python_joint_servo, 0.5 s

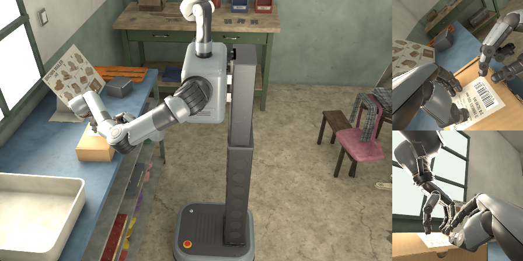R joints 10 27 -63 114 104 86 -64, 497 -50 944, 91 2 -42, 37 -52 77, 3, tips 17 33 124, 25 60 125, 6 44 75, -13 40 66. L joints 56 30 -57 84 82 -60 -34, 582 -43 935, 1 0 -100, -7 100 0, 35, tips 17 -21 123, 26 -73 125, 6 -73 125, -15 -73 121. Torso joints 726. Base. Camera -42 1313 1981, 8 -79 -61, -100 -8 -2
right.servo_j([0.176, 0.473, -1.101, 1.991, 1.808, 1.498, -1.112])
right.gripper.move(0.003)
right.move_thumb(0.017, 0.033, 0.124)
right.move_index(0.025, 0.060, 0.125)
right.move_middle(0.006, 0.044, 0.075)
right.move_ring(-0.013, 0.040, 0.066)
left.servo_j([0.977, 0.529, -0.995, 1.471, 1.424, -1.055, -0.591])
left.gripper.move(0.035)
left.move_thumb(0.017, -0.021, 0.123)
left.move_index(0.026, -0.073, 0.125)
left.move_middle(0.006, -0.073, 0.125)
left.move_ring(-0.015, -0.073, 0.121)
torso.move(0.726)
base.move(0.000, 0.000, 0.000)

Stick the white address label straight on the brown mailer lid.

right.servo_j([0.097, 0.740, -0.957, 2.274, 2.031, 1.440, -1.185])
right.move_index(0.024, 0.060, 0.125)
right.move_middle(0.006, 0.044, 0.074)
left.servo_j([1.006, 0.475, -0.991, 1.341, 1.457, -1.067, -0.667])
left.gripper.move(0.036)
left.move_thumb(0.017, -0.021, 0.124)
left.move_middle(0.006, -0.072, 0.124)
